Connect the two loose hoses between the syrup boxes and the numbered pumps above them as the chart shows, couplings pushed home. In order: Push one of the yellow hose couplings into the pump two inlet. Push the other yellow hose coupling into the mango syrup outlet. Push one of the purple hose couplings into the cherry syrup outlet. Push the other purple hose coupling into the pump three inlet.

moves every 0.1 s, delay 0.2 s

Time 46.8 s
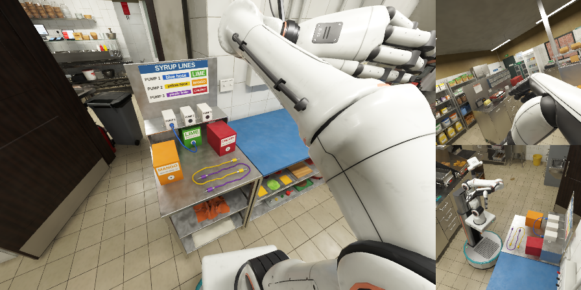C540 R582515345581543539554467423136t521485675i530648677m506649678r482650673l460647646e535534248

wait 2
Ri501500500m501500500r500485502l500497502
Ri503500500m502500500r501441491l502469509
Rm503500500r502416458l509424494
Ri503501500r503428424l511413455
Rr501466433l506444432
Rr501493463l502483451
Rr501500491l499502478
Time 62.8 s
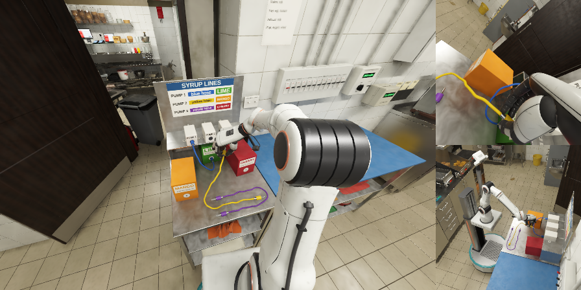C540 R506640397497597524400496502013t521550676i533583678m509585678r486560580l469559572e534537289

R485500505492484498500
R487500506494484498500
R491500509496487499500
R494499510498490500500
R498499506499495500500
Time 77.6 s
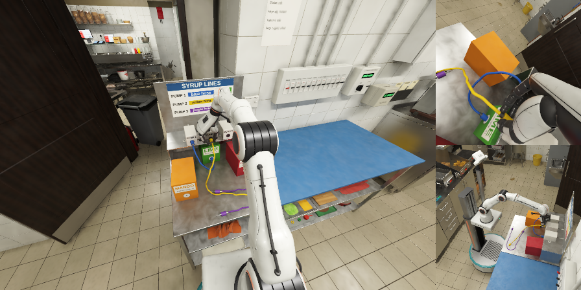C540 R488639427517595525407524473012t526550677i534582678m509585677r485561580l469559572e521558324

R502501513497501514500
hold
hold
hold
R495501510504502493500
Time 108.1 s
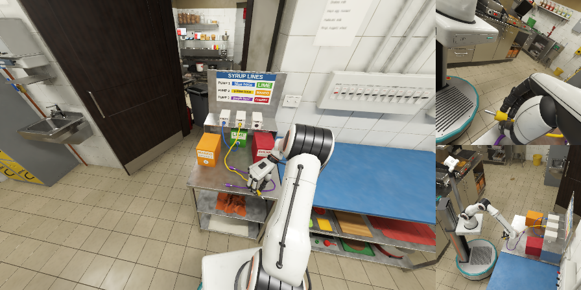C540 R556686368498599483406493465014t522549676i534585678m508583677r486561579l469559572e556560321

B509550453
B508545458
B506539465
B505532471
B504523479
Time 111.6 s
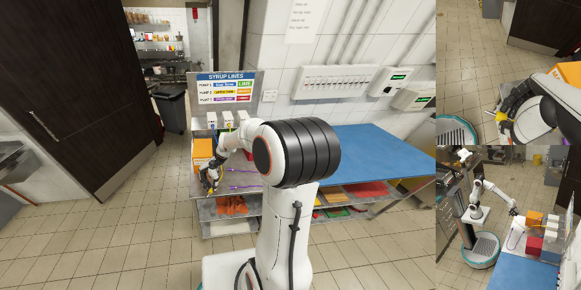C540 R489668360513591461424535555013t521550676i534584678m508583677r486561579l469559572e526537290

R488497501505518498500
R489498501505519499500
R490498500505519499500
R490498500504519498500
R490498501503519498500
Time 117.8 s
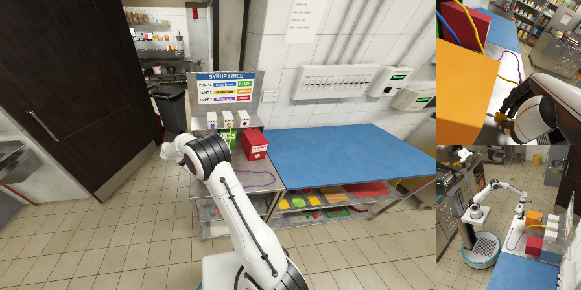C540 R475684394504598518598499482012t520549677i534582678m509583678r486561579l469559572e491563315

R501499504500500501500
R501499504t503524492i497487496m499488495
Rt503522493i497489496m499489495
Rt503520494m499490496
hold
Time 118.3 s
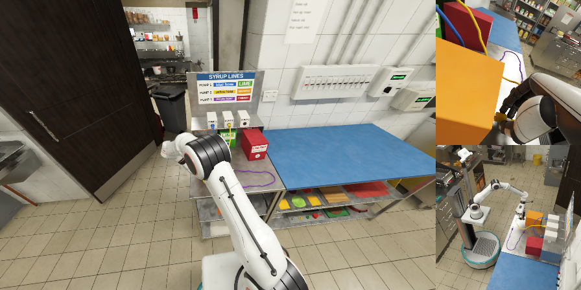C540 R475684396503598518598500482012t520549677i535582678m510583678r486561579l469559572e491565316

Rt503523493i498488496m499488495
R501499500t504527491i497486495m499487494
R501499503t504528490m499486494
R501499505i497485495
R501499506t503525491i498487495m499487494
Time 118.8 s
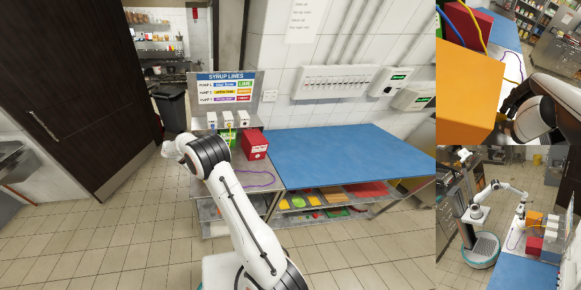C540 R475684397503598518598500482012t520549677i534582678m509583678r486561579l469559572e491565316

R501498507t504526491i497486495
R500498506t504528490m499486493
R500499504i497486495
hold
hold
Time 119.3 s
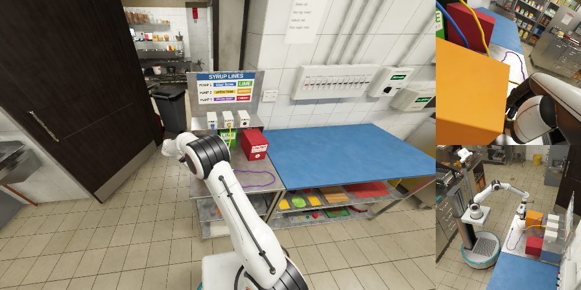C540 R475684399503598517598500482012t519550677i534582678m510583678r486561579l469559572e491567318

hold
Rt505527490m498486494
R501499500500499500500t504519494i498491497m499491496r500499502l501499502
R501499500500495500500t503505498i499501499m499500498r500499506l501497508
R501499500501492500500t502495500i500507500m500507500r500495510l501498507
R501500500501490500500t502493500i500508500m500507500r500497511l501498509
R502500500501490500500t502492500m500507500
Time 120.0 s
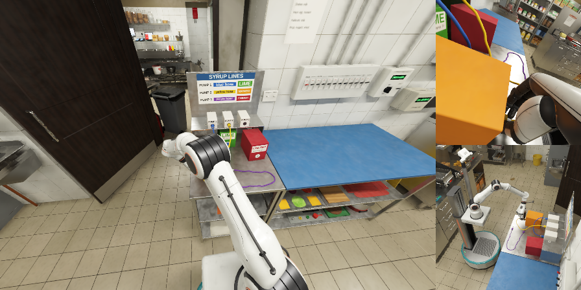C540 R475684399503598517599500486014t520549676i534584678m509584678r486560584l470557577e491566317

R502500500501490500500t501496500i500503500m500502500r500500503l501498504
R502499500501491500500t500499500i500500499r500500502l500500502
R502500499500495500500
R501499499500498500500i500499500
hold
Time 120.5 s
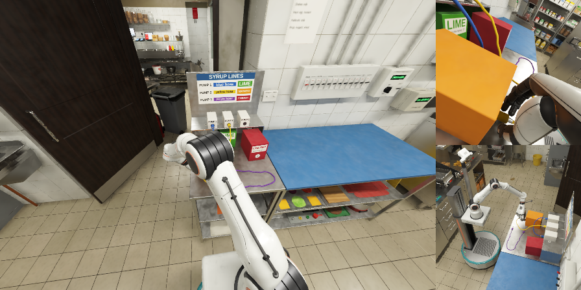C540 R475685400499598519600500504027t522542676i534590678m509591678r486557593l470555584e492562314

hold
R502499499501501500500t500503500i500498500m500497500
R502500499t500505500i500495500m500495500
Ri500495500m500495500
Rt500504500i500495500m500495500
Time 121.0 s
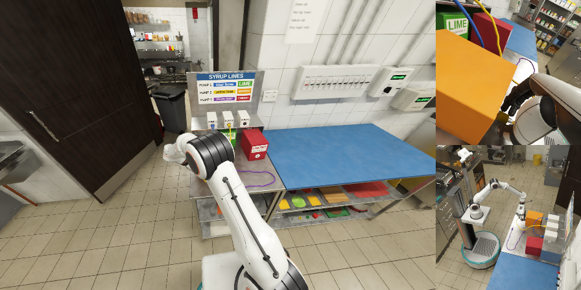C540 R475685400499598520600500504024t522544677i534589678m509589678r486557594l470556585e493561314

Rt500501500i500500499m500495500
Rt500499500m500495500
Rt500505499i499495499m500498499
Rt501517495i498489498m499494496r500501497l500500497
Rt502524493i498487497m499491495r500500496l501500496
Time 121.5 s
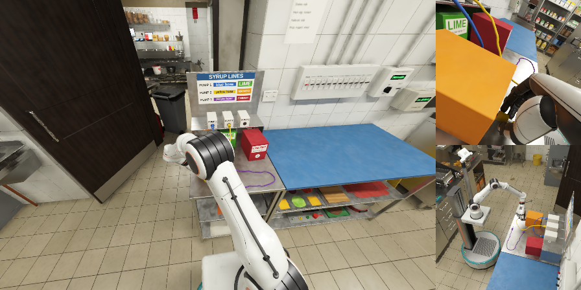C540 R475685400500598520600500504018t522546677i534587678m509583679r486557594l470556585e493561314

Rt502523492i498487496m499491495r500500496l501501496
Rt502525491i497485495m500490495r500500496l501501496
Rt503527490i497484494m500488495r500500496l501501496
Rt503529489i497483493r500500496
Rr500501496l500501497
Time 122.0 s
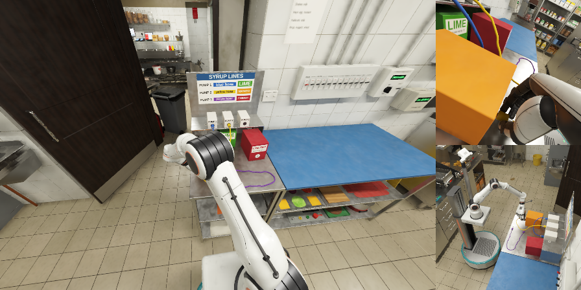C540 R475685400500598520600500504013t522549676i534585679m509582677r486557588l470557579e493562314

R501499500500500501500i497483494m499488494r500501496l500501497
R502499501500500503500
R503499503500500507500r499501496l500501497
R504499504499500512500
R505500505499499515500
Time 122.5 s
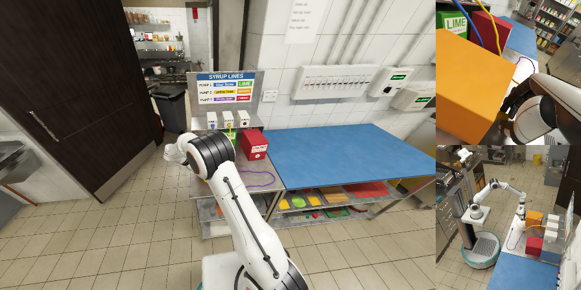C540 R475685400497598519600503504013t521549676i534585678m509582677r486558583l470558575e493561314

R506500505499499517500r500502499l500501499
R505500505500499518500
R505501506500499518500
R504501506499499518500m499489495r499502499
R504501507499499517500
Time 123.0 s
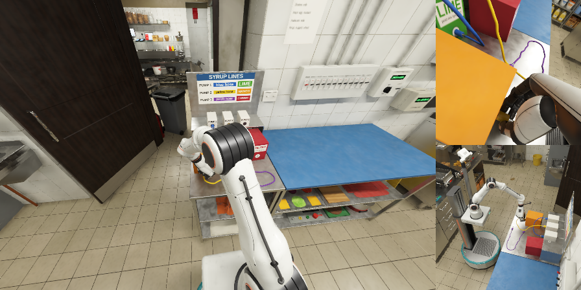C540 R476685401469593518595531503013t521549676i534585678m509581677r486560580l469560572e503554312

R503501508500500514500
R500499508501500502500
R497497509502499489500
R494497510502499482500
R493497511502499481500
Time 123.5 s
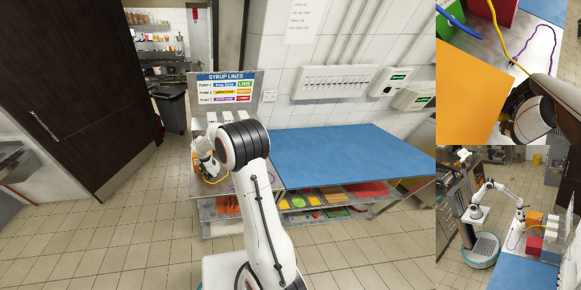C540 R476685401454587517589546502013t519548676i533584678m508581677r485561579l469560572e510550311

R494498512503499482500
R494498512503499482500
R494498512503499482500
R494499510503499483500
R496499505502500489500
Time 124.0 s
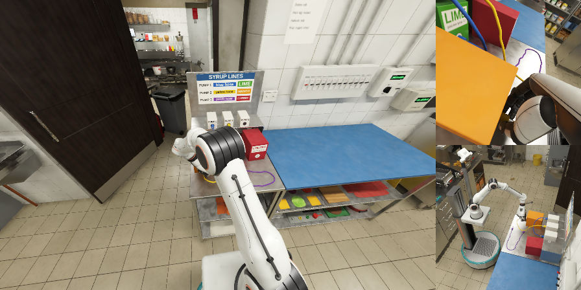C540 R476685404486597518599513503013t520549676i534584678m508581677r485561579l469560572e499558314

Rm500488494
hold
hold
R502499504501499507500
R504500504500498515500
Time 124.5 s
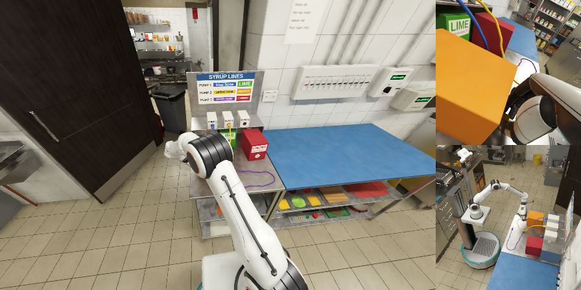C540 R475685405499598518600500503013t520549676i534584678m508582677r485561579l469560572e492564317

R505500505499498519500
R505500504499499520500
R504500504499499519500
R504501504499499519500
R504501504499499519500
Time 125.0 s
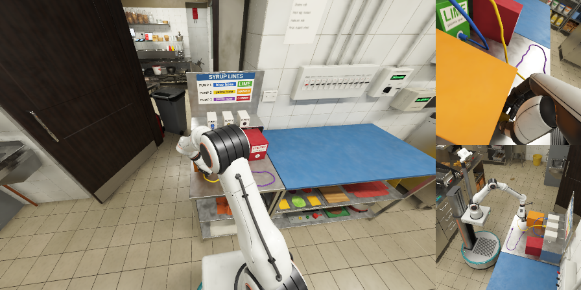C540 R476685405472594518596528503013t520549676i534584678m508581677r485561579l469560572e501557314

R504501504500499517500
R500499504501499504500
R496497503501499490500
R494497503501499483500
R494498503502500481500
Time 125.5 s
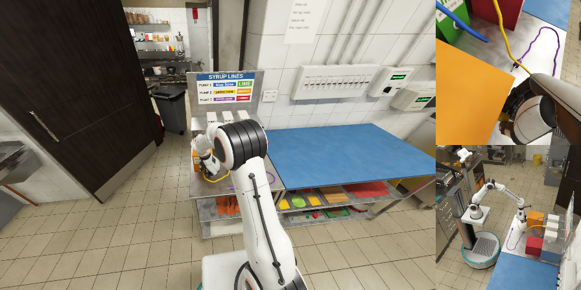C540 R476685405454587517589546503013t520549676i534584678m508581677r485561579l469560572e510552312

R494498503503500481500
R494498503503500482500
R494499503502500482500
R494499503502500481500
R494499503502500481500
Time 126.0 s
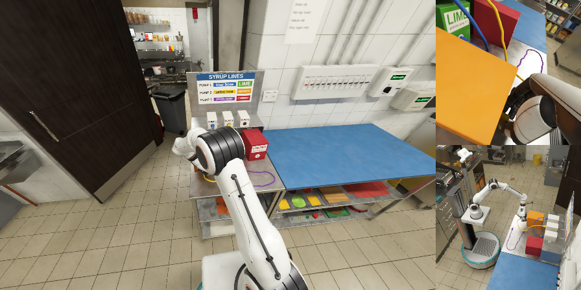C540 R476685405486597518599513503013t520549676i534584678m508581677r485561579l469560572e499559315

R494500503503499481500
R495501503503499482500
R495501503502500484500
R499500503501500496500
R503499503501499511500
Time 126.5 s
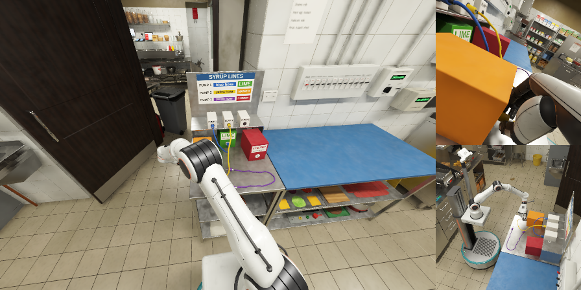C540 R475685405520596520598479503013t520549676i534584678m508582677r485561579l469560572e486572319

R506498504500498518500t503528489
R505498504499498518500
R503499503499499512500
R501499503
hold
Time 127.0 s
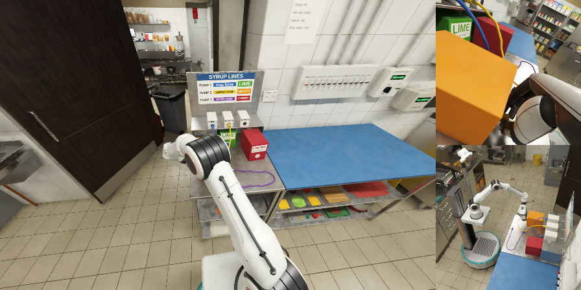C540 R475685405501598519600498503013t520549676i534585678m508582677r485561579l469560572e491566318

hold
R503499503500499511500
R506500504499499522500
R508500504498499527500
R507501504498499527500
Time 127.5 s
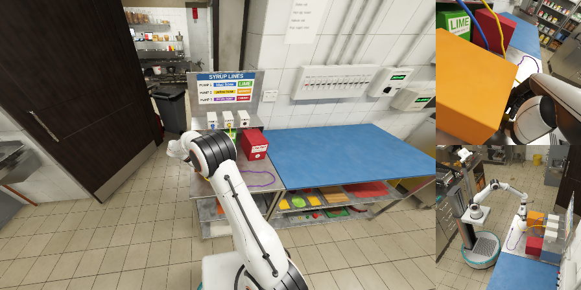C540 R475685405490598519599510503013t520549676i534585678m508582677r485561579l469560572e495562316

R507502504498499527500
R507502503498499526500
R506502503498499525500
R505503503499499524500
R502500503500499510500
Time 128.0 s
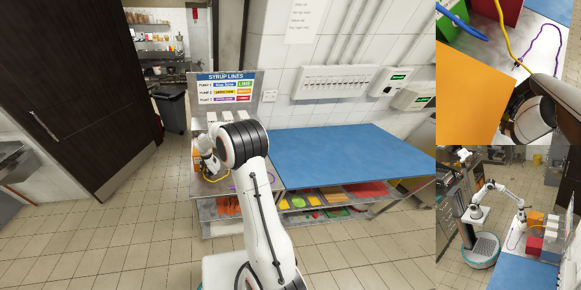C540 R476685405445582516583555502013t520549676i534585678m508582677r485561579l469560572e511552313

R498497502501499491500
R494496502502499480500
R492496501503500475500
R492496502503500472500
R491497502503500470500
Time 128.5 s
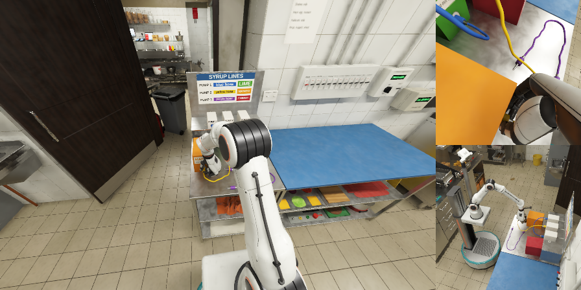C540 R476685405449585515586551503013t520549676i534584678m508581677r485561579l469560572e512552313

R491497502504500469500
R491498502504500470500
R491500502504500470500
R491501501504500469500
R492501501504499474500
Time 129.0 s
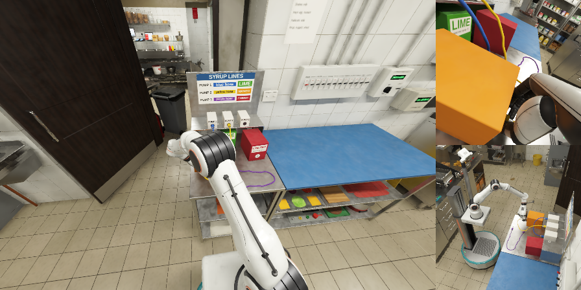C540 R475685406501598518600498503013t520549676i534584678m508581677r485561579l469560572e494563317

R498500502502499495500
R505499503500499517500
R509497503499499529500
R509498502498499531500
R509500502497499531500
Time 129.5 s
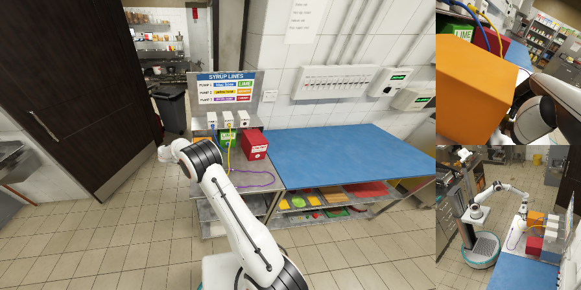C540 R475685406511597520599488503013t520549675i534585678m508582677r485561579l469560572e486572320

R509501502497499531500
R508501502497499531500
R508502502497499530500
R507503502498499527500
R506503502498499525500
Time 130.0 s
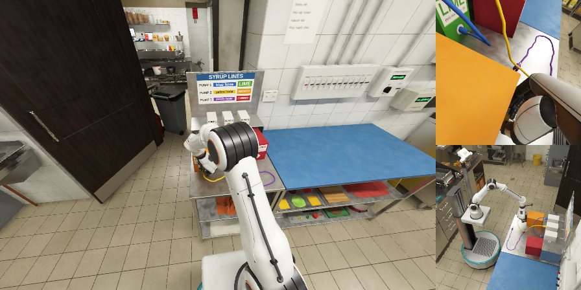C540 R476685406457589516590543503013t520549675i534585678m508582677r485561579l469560572e506554314

R504501502499499517500
R500499501501499499500
R496496501502499483500
R493495500502500476500
R492496500503500473500
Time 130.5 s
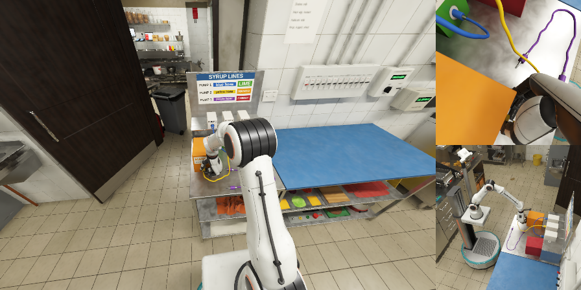C540 R476685406438577515579562502013t520549676i534585678m508581677r485561579l469560572e515551314

R492497501503500471500
R491497501503500470500
R491498501504500469500
R491499501504500469500t502528490
R491500501504500470500
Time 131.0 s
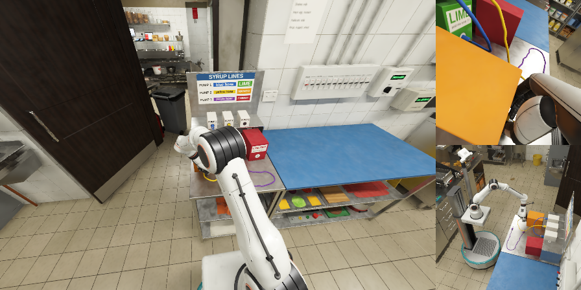C540 R475685406485598517599514504013t520549676i534585678m508581677r485561579l469560572e500559316

R492501501504500470500
R496501501503500484500
R501500501502500505500
R506498502500499519500
R507498502499499523500
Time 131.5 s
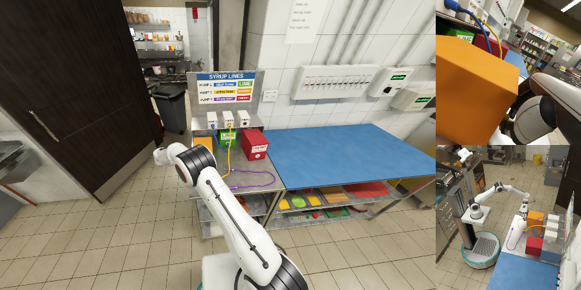C540 R475685406526594520596473503013t520550676i534585678m508582677r485561579l469560572e482579321

R505498502499499518500
R502498501499499509500
hold
hold
hold
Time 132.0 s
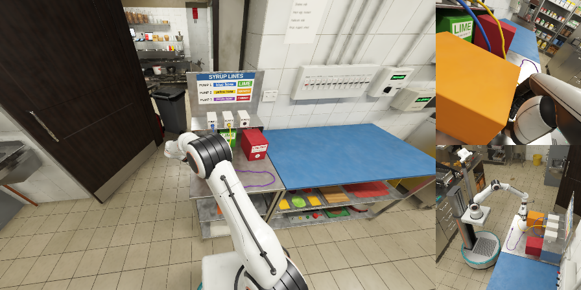C540 R475685407499598520600500503013t520549676i534585678m508582677r485561579l469560572e492565318

R502499502499499508500
R505500502499499516500
R506500503499499519500
R505500503499499516500
R501499503500499504500
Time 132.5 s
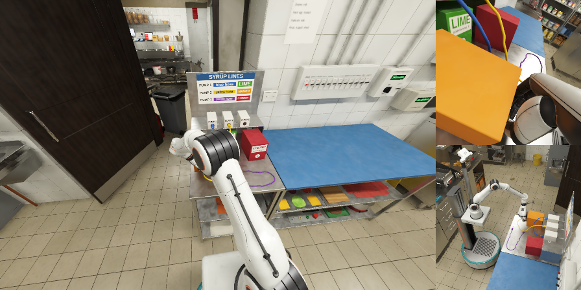C540 R475685407485597519599514503013t520549676i534585678m508582677r485561579l469560572e496562317

R497499502501499490500
R494499502501500483500
R494499502502500483500
R496499502502499489500
hold
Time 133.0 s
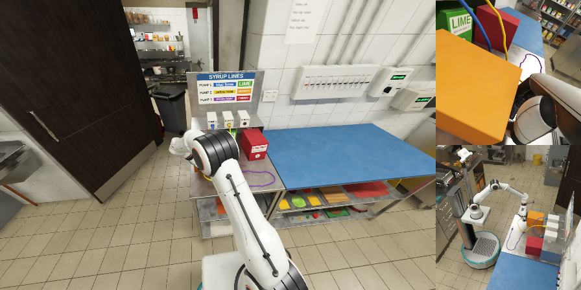C540 R475685407493598518600507503013t520549676i534585678m508582677r485561579l469560572e496562317

hold
R500499501
R500499500
R500499499
R500499498
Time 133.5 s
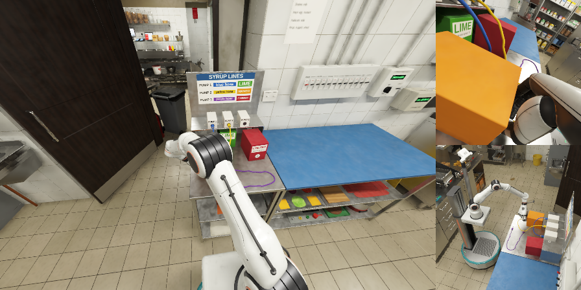C540 R475685407499598519600500503013t520549676i534585678m508582677r485561579l469560572e492565318

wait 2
Rt501514496i498491497m500493497
R500498498t499500500i500499500m500499500
Rt500499500i500501500m500501500
R500497499t500499500i500501500m500502500
Rt500498499i500502499m500502499
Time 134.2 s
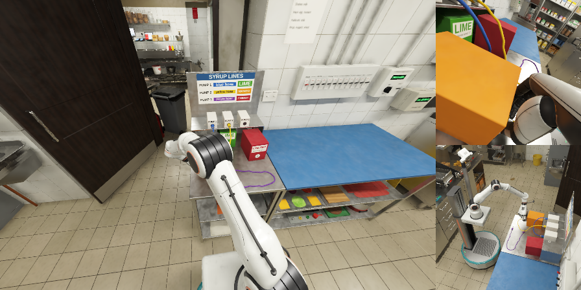C540 R475685407499598519600500504014t521548676i534585678m509582677r485561579l469560572e492565317

R501496498t500497499i500502499m500502499
R503489495498499500500t500492500i500508499m500510500r500498505l501497503
R505482491495498501500t501487501i499513500m500516501l500498504
R508482492491496504500t501483501i499516500m500518501r500497510l501497508
R510486494487494506500r500500506l501499505
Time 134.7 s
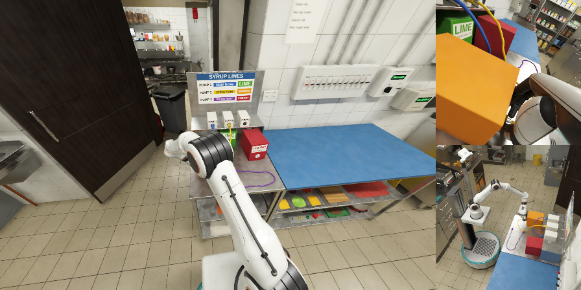C540 R475682405499598518600500505023t520544675i534590678m509587677r485561580l469559573e493563316

R511488496485492507500t500493500i500505500r500500505
R511489497486491508500r500500503l500500502
R512490496487491509500r500500503l500500502
R515490495488490510500r500500503l500500502
R517489494491489511500r500499502l501500502
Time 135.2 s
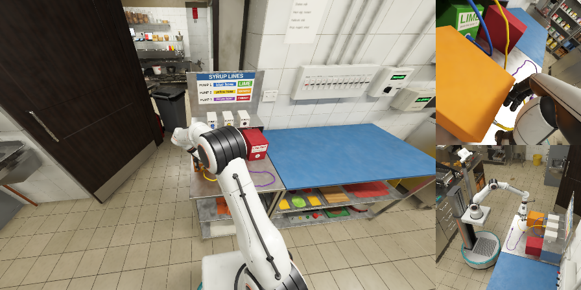C540 R479675401487599495598513515056t521528676i533605678m509605678r486558590l469556580e501558315

R519488492494488511500l501500502
R523487490497487511500r500499501
R525487489500486512500l501499502
R526488488504487510500
R526488488508487508500
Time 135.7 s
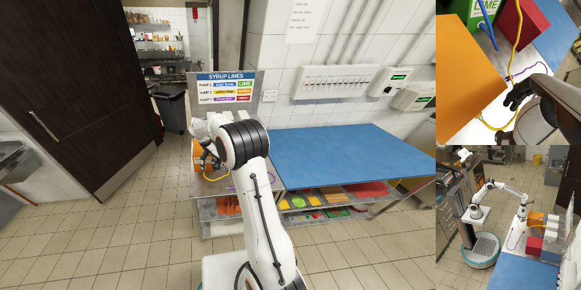C540 R487669397471593476587536533056t521527676i533605678m509605678r486557593l470556583e512550311

R525490488510486506500
R525491488511487505500
R524493489512487503500
R522494490512487502500
R521496490511487501500
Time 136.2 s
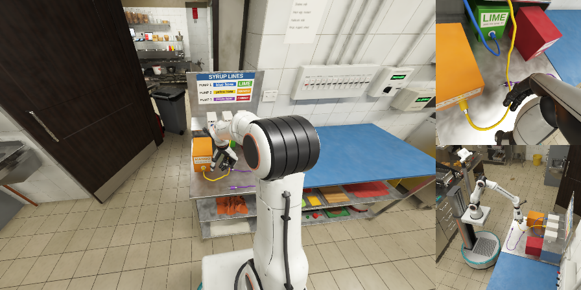C540 R499664391463591479569542559056t521527676i533605678m509605678r486557594l470555585e524539294

R521498490511486501500
R521499491511485501500
R520500491510486500500
R517501493508488500500
R514501494506490501500
